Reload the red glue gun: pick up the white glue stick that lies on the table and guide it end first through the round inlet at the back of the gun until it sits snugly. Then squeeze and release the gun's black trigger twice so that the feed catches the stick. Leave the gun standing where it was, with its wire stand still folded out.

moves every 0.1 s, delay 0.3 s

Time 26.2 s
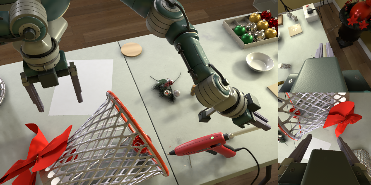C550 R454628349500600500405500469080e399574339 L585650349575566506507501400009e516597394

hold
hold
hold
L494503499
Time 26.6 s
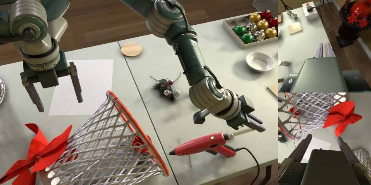C550 R454628349500600500405500469080e399574339 L582652349575566506507501400009e517598395

L487507498
L482510499
L481511499
L480511499
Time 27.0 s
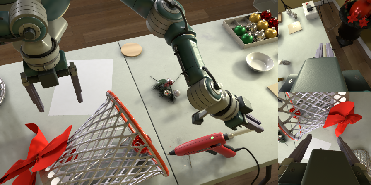C550 R454628349500600500405500469080e399574339 L580653349575566506507501400009e517599395

L480511498
L481510498e498502500
L483509499
L487507499
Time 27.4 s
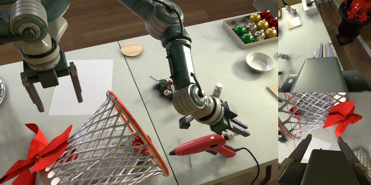C550 R454628349500600500405500469080e399574339 L572657348575566506507501400009e516601396

L491505499500500501515
hold
L498501500
hold
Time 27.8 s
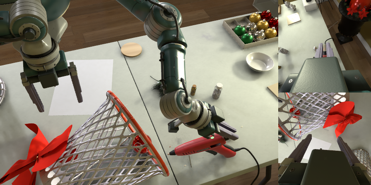C550 R454628349500600500405500469080e399574339 L566660347575566506507501400009e515603396

hold
hold
hold
hold
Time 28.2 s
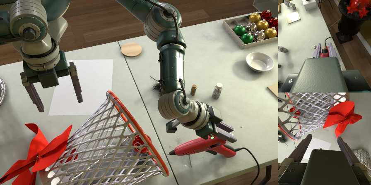C550 R454628349500600500405500469080e399574339 L565661347575566506507501400024e515603396

L501492500499499500506
L502485501497499499509
L502488502491497498500
L500497504486495498509
L498502505483494498500
